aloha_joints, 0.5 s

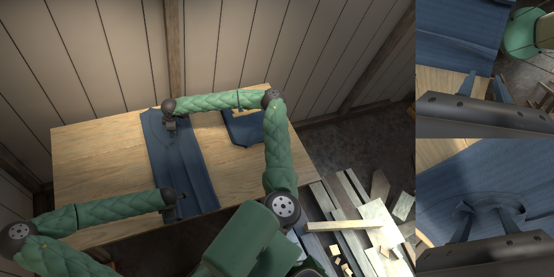R joints 88 54 -101 99 -94 77 -5, 794 -340 28, 0 0 -100, -77 64 0, 59. L joints 104 24 -115 138 83 -68 -6, 439 -12 73, 0 0 -100, -88 47 0, 41. Torso joints 625. Base. Camera 65 222 1430, 34 -41 -85, -71 -70 5
[1.807, 0.417, -2.012, 2.402, 1.448, -1.181, -0.098, 0.37, 1.532, 0.945, -1.765, 1.730, -1.641, 1.344, -0.086, 0.54, 0.625, 0.000, 0.000, 0.000]

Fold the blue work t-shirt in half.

[1.807, 0.417, -2.012, 2.402, 1.448, -1.182, -0.096, 0.37, 1.530, 0.992, -1.765, 1.766, -1.649, 1.344, -0.098, 0.54, 0.625, 0.000, 0.000, 0.000]
